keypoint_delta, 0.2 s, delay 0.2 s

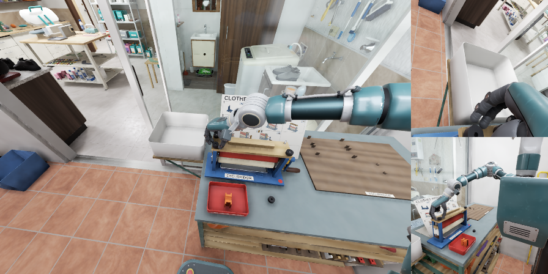R 38 419 370, -1 100 1, -77 -1 64, 29, tips 15 25 124, 24 69 126, 7 69 125, -10 40 66, -21 39 59. Base. Camera 623, 0 72 69, 100 0 0

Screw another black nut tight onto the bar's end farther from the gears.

R502501501510500524489500474t500500500i500500500m500501500r500501499l500500500 B500500500
